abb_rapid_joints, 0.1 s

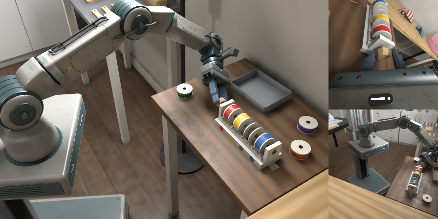R joints -34 68 -3 62 -52 95 -92, 628 143 836, 5 -93 -37, -64 -31 70, 43. Torso joints 461. Camera 437 -685 1591, 1 73 -68, 100 -5 -4
MoveAbsJ [-33.6,68.1,-3.0,62.4,-52.2,94.8,-91.9], vmax, fine, tool0;
g_MoveTo 43.0;
Set_torso [460.8];

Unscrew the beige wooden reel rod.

MoveAbsJ [-34.7,58.0,-3.7,79.1,-55.2,76.4,-63.0], vmax, fine, tool0;
